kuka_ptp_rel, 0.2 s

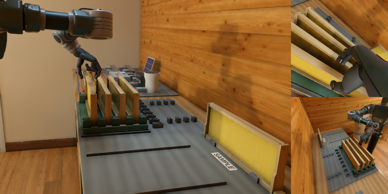R joints 87 7 -99 109 50 -101 117, 462 109 1075, 2 -1 -100, 96 -27 2, 50, tips 15 14 124, 24 79 126, 6 80 126, -10 40 66, -22 39 59. Torso joints 836. Base. Camera 31 -1152 1323, 49 83 -25, 86 -50 3

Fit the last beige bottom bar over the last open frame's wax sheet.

PTP_REL {A1 1.54, A2 -0.94, A3 2.98, A4 2.45, A5 2.88, A6 -3.83, A7 1.08}
